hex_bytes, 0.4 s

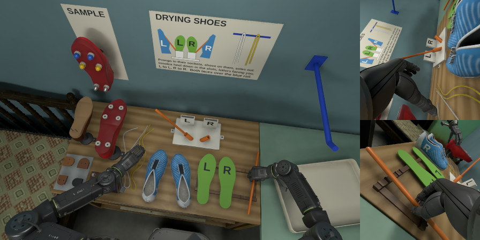R 374 1160 280, 0 100 -1, -100 0 10, 6, tips 14 28 105, 18 48 106, 4 45 106, -10 43 102, -23 42 92. L -207 1052 366, -1 77 64, -81 37 -45, 81, tips 13 10 103, 18 -89 104, 3 -89 105, -11 -90 102, -24 -88 86. Base. Camera 1953, 0 88 47, 100 -1 0

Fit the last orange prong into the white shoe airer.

75A86864A8335A8951FFF8008008008008008008008008007FB812801800800800800800800800800800000800800800800800800800800800800800800800800800800800800
